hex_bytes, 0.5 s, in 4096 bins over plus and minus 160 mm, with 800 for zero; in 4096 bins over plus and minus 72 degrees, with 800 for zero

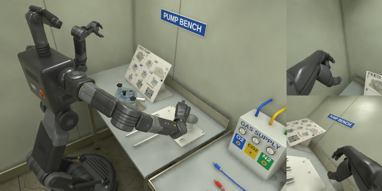R 216 767 895, 26 69 67, 16 -72 68, 47, tips 15 16 124, 24 78 125, 7 78 125, -10 40 66, -21 40 59. L -288 481 1406, 52 64 56, 14 59 -80, 34, tips 15 -13 124, 15 -81 126, 6 -43 74, -10 -41 66, -21 -39 60. Base. Camera 910, 0 59 81, 100 0 0

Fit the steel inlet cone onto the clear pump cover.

5E068B83F78D7268AC8418008008008008008008008008008008008008008008007FF8017FC800800800A6D800800800800800800800800800800800800800800800800800800
